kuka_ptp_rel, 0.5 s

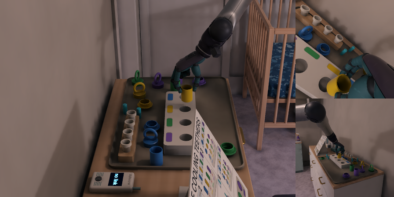R joints 55 90 69 111 44 -55 -105, 554 5 121, 0 0 -100, 100 0 0, 33, tips 15 22 124, 24 70 125, 6 70 125, -10 42 56, -22 42 51. Torso joints 891. Base. Camera 665 1368 839, 2 -87 -48, -100 0 -4

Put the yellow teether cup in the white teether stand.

PTP_REL {A1 -1.84, A2 0.90, A3 -0.58, A4 -1.28, A5 -0.99, A6 -0.20, A7 1.10}
GRIP(17.9)
